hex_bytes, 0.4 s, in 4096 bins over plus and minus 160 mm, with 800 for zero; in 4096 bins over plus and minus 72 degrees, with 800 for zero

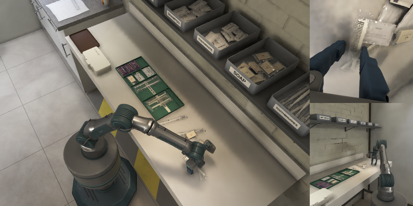R 238 1404 578, 15 98 13, 74 -20 64, 42. Base. Camera 1422, 0 81 58, 100 0 0

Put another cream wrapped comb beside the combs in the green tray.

7F47C87F17CB7F27FA9F8800800800
